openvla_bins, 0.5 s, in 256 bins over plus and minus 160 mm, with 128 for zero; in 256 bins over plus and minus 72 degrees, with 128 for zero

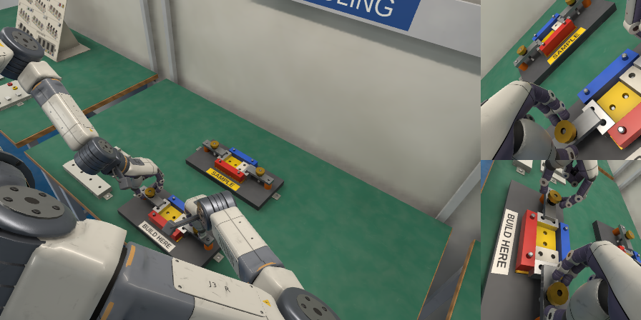R -115 183 880, -4 72 70, -45 -63 63, 33, tips 15 23 124, 24 71 126, 7 71 125, -10 41 65, -21 40 59. L -269 92 963, -5 72 70, -74 44 -50, 33, tips 16 -23 124, 24 -71 126, 7 -71 125, -10 -41 65, -21 -39 59. Base. Camera 832, 4 -71 -70

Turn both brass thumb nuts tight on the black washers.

129 128 128 132 76 77 88 128 128 128 128 128 128 128 128 128 128 128 128 128 128 129 127 128 128 131 75 76 88 128 128 128 128 128 128 128 128 128 128 129 128 128 128 129 128 128 128
